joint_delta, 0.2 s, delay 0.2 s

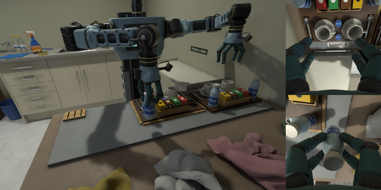R joints 90 26 -89 80 90 -91 48, 536 -103 158, 1 0 -100, 99 10 1, 22, tips 19 -19 130, 19 19 130, -19 18 130, -19 -19 130. L joints 125 87 -113 115 -84 100 -65, 390 398 222, 0 0 -100, -5 -100 0, 79, tips 19 48 131, 19 -47 132, -19 -48 131, -19 48 131. Torso joints 684. Base. Camera 984 -259 420, -86 25 -45, 30 95 -4

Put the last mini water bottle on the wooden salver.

R527373503470523484334485t500504499i500492498m500492498r500509497 L500500502499501502500501t500500501i500500500m500500500r500501500 T498
